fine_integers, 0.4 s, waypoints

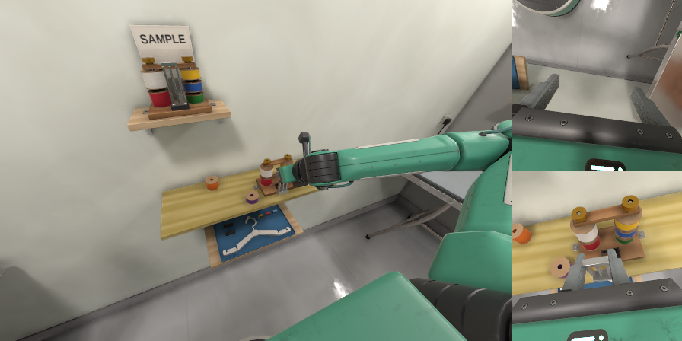R 529 -292 132, 76 -1 -65, -2 -100 -1, 33. L 364 436 175, 0 0 -100, 0 100 0, 110. Base. Head -21 38. Camera 133 -32 510, 73 -29 -62, -36 -93 0
52869,-29167,13183,-28511,378,-13142,3278,36448,43623,17513,1,-31398,26,11000,0,0,0,-3719,6676

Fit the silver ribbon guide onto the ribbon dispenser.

51924,-31589,12583,-28492,324,-13182,2761,36481,43681,17492,2,-31405,4,11000,-32,-20,2,-3707,6675
